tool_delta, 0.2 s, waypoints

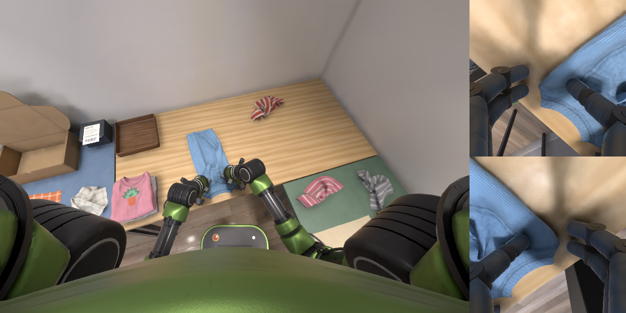R -4 808 267, 0 100 0, 92 0 -39, 41, tips 0 -30 146, 12 28 146, -12 28 146. L -143 810 218, 0 100 0, 45 0 89, 39, tips 0 28 145, 12 -28 147, -12 -28 147. Base. Head 0 63. Camera 829, 0 89 45, 100 0 0

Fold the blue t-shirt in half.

R500500502500500500501t500500500i500501501m500500500 L500499503501500500501t500501501i500500500m500500500 B500500500
